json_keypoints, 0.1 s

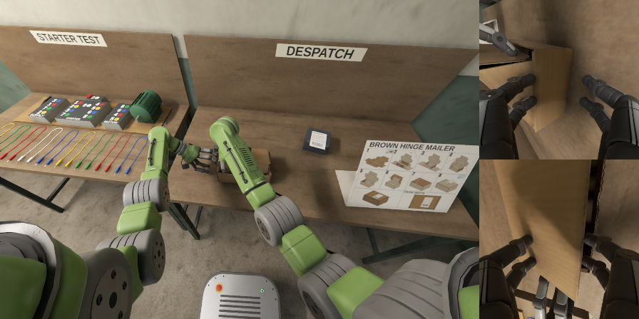R 589 73 915, 26 0 -96, -96 1 -26, 69, tips 18 -43 146, 18 41 147, -18 42 146, -18 -43 146. L 598 162 864, 0 -74 -68, -6 68 -73, 64, tips 18 40 147, 18 -40 147, -18 -41 147, -18 40 147. Base. Camera 106 5 1558, 61 3 -79, 5 -100 0
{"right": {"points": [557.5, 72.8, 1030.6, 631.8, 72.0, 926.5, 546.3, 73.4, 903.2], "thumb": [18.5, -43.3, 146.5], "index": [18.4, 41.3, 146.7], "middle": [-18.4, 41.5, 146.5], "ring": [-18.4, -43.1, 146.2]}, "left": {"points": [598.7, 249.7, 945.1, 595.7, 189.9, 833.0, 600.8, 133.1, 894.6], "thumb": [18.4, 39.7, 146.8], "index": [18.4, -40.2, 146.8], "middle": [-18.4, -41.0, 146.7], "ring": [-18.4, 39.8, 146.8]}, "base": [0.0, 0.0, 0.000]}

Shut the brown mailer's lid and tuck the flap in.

{"right": {"points": [559.3, 72.7, 1026.6, 624.7, 72.0, 919.5, 553.5, 72.9, 901.2], "thumb": [18.5, -39.2, 146.6], "index": [18.4, 35.3, 146.7], "middle": [-18.4, 37.5, 146.5], "ring": [-18.4, -35.1, 146.1]}, "left": {"points": [597.6, 248.5, 938.9, 592.3, 189.6, 826.9, 598.2, 133.6, 885.4], "index": [18.4, -38.3, 146.8], "middle": [-18.4, -18.0, 143.7], "ring": [-18.4, 40.0, 146.9]}, "base": [0.0, 0.1, 0.000]}
